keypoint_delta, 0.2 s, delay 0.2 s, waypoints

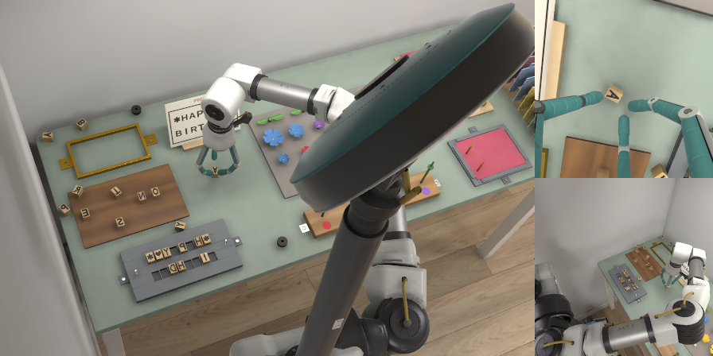R 41 1515 908, 0 100 -1, 11 -1 -99, 30, tips 0 -38 200, 11 7 199, -11 7 200. Base. Camera 1572, 10 86 50, 99 -11 0

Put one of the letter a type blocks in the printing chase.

R501505504500500506501501497t500500500i500500500m500500500
